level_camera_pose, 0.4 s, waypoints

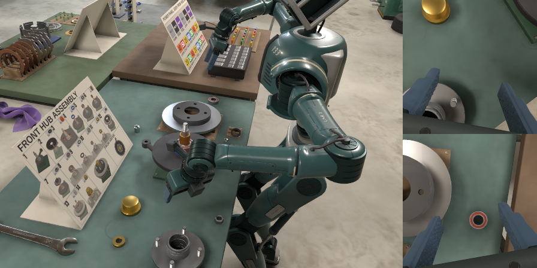R 69 650 1464, -33 94 -4, -12 0 99, 70. L -12 697 719, -21 91 36, 86 0 52, 74. Base. Camera 845, 3 57 82, 100 -6 0
R517662616467594496488500599070 L497674430479591536586500552074 B500500500

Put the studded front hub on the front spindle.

L497684405476591533580500559074
